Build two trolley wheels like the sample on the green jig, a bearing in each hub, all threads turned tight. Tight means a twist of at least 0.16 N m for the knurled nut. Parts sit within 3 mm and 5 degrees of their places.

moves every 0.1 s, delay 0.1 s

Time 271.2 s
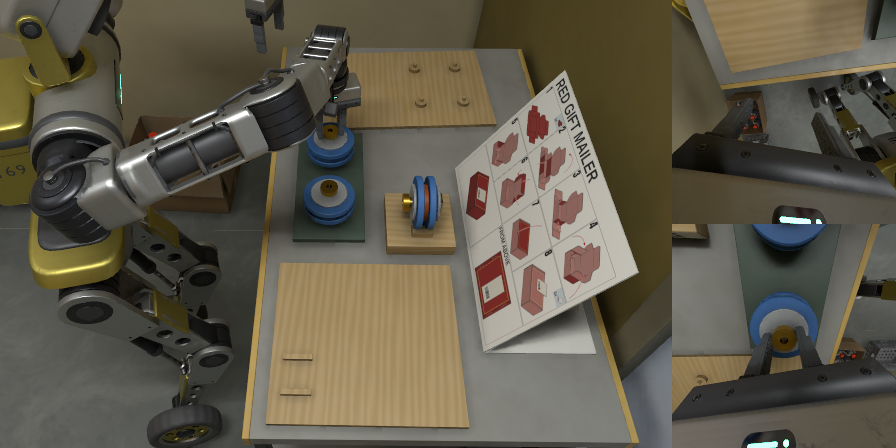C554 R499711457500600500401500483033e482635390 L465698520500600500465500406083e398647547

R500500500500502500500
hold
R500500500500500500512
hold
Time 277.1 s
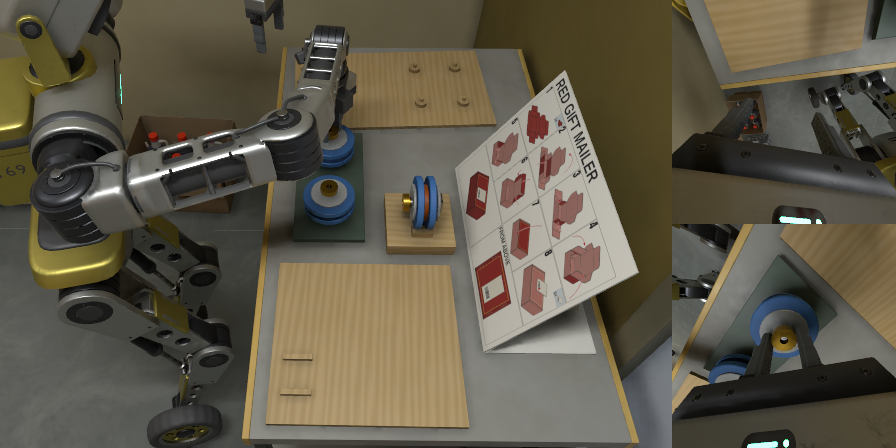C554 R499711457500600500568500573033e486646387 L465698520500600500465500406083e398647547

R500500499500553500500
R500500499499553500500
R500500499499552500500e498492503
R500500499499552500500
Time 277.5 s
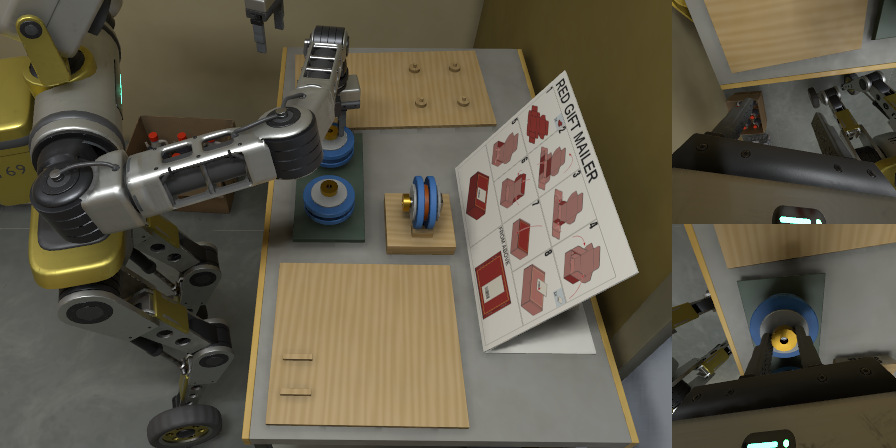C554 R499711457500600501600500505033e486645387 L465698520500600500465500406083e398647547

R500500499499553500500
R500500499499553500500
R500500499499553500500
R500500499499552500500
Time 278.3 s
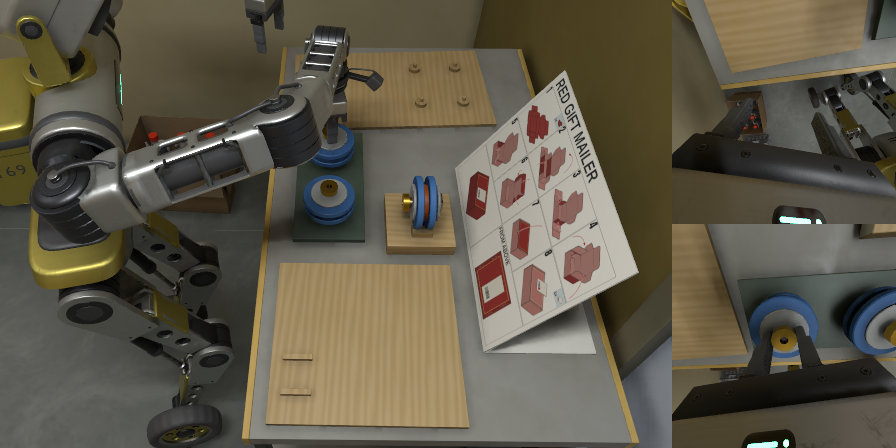C554 R499711457500600501507501400033e485641388 L465698520500600500465500406083e398647547

R500500500499553500500
R500500500499553500500e496490504
R499500500500554500490
R499500500500550500490
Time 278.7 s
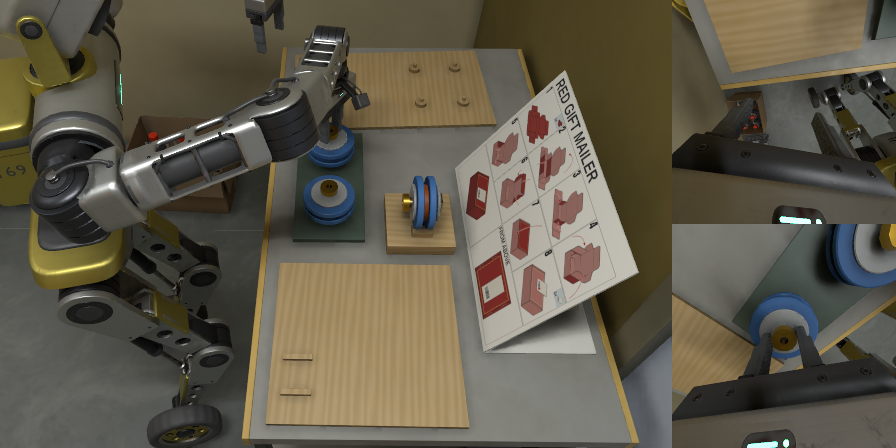C554 R499711457500600500436500423034e484638389 L465698520500600500465500406083e398647547

R500500500500532500500
R500500500500513501490
R500500500500503501490
R500500500500501500490
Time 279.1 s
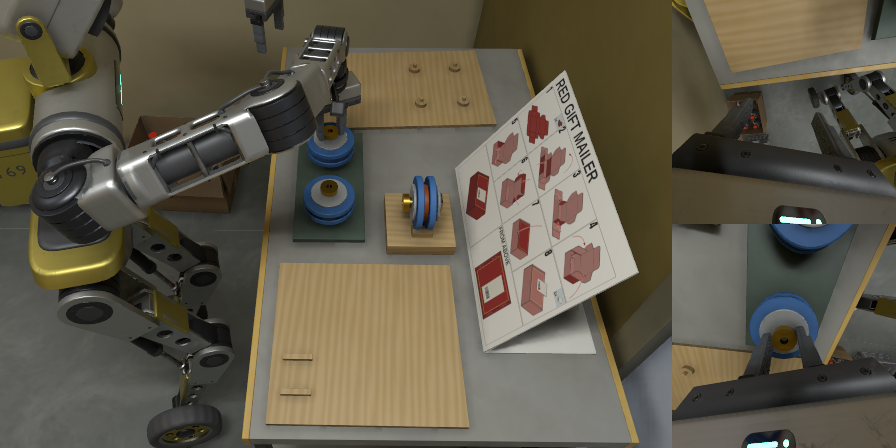C554 R499711457500600500408500461034e483636390 L465698520500600500465500406083e398647547

hold
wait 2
R500500500500501500513
hold
hold
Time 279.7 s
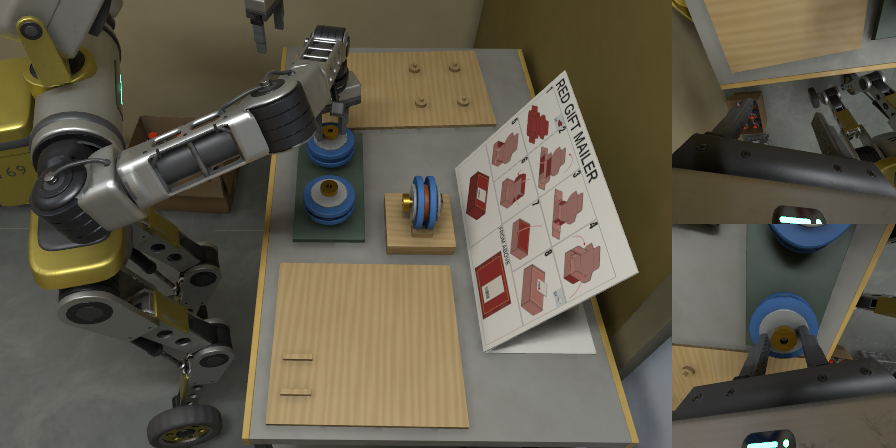C554 R499711457500600500408500462046e483636390 L465698520500600500465500406083e398647547

hold
R500497500
R500491500
R500480499500497500500
R499467498500491500500
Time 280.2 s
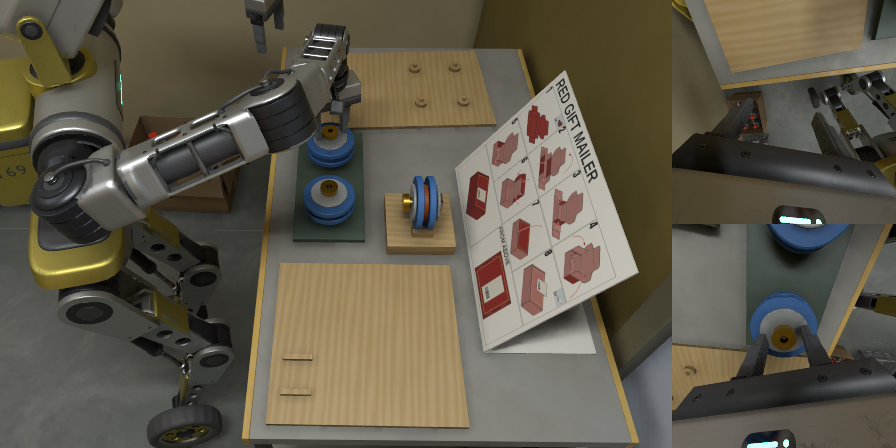C554 R499710457500600500407500462046e483635390 L465698520500600500465500406083e398647547

R497458493500486500500
R495453486500483500500
R493455477500482500500
R490461467500482500500
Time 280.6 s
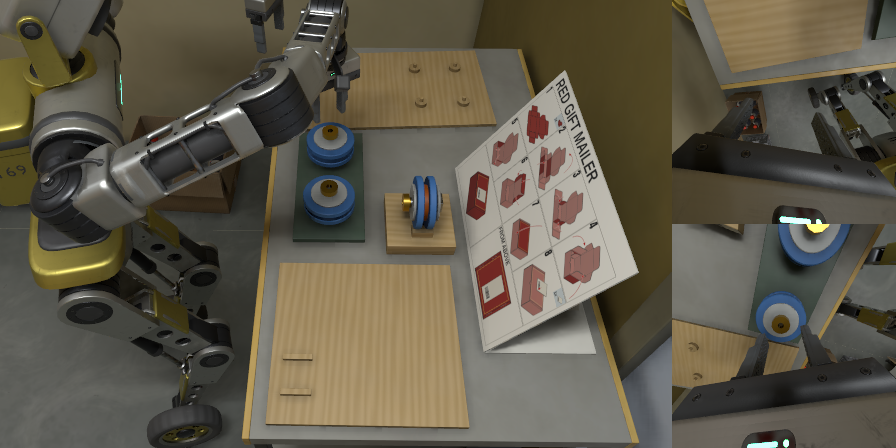C554 R498693454500600500416500446046e482627384 L465698520500600500465500406083e398647547

R488470462500483500500
R488478461500484501500
R490490470499487501500
R495504484499492500500
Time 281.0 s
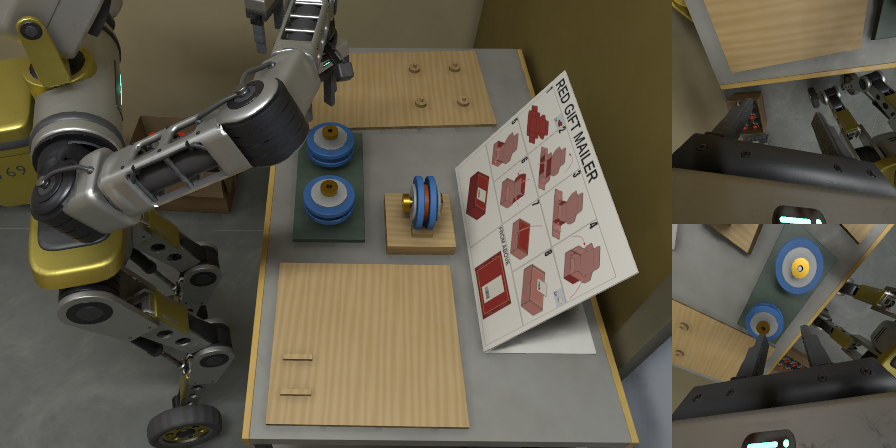C554 R493679439500600501433501426046e481620368 L465698520500600500465500406083e398647547

R498509495499496500500
R499506499
hold
hold
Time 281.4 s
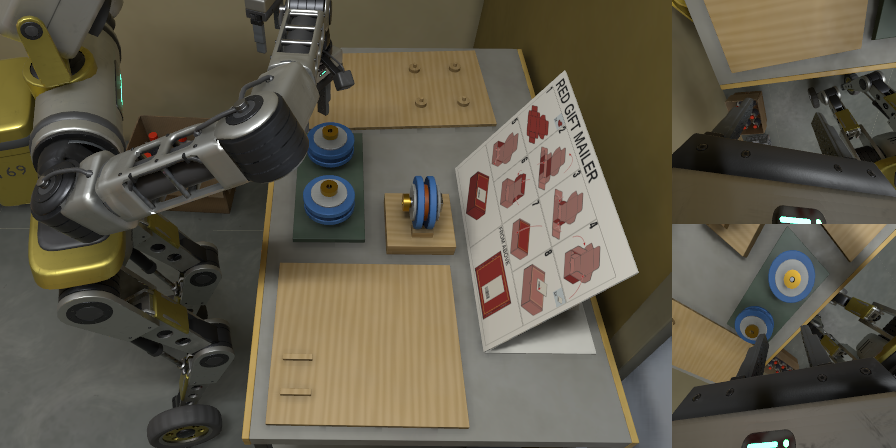C554 R492681435500600500439500421046e481620364 L465698520500600500465500406083e398647547

hold
hold
hold
hold
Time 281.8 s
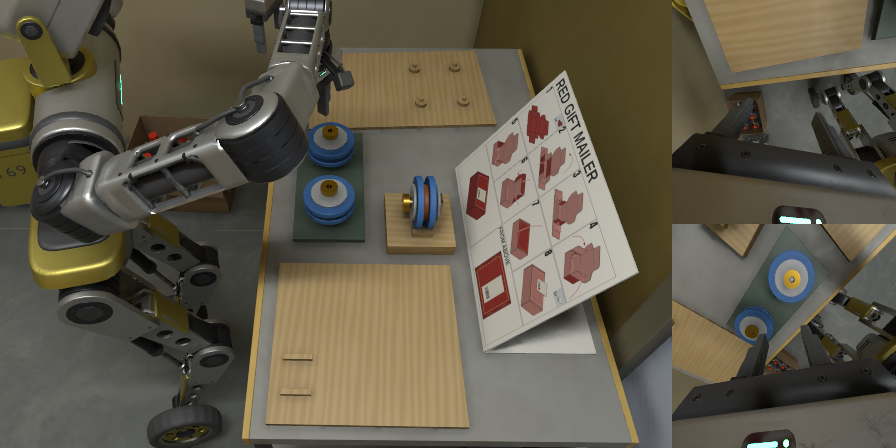C554 R492681435500600500439500421046e481620364 L465698520500600500465500406083e398647547

hold
hold
hold
hold
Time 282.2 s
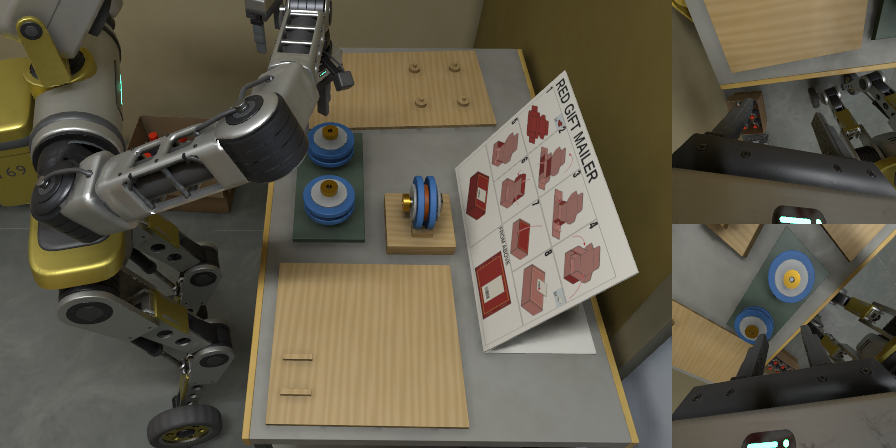C554 R492681435500600500439500421046e481620364 L465698520500600500465500406083e398647547

done
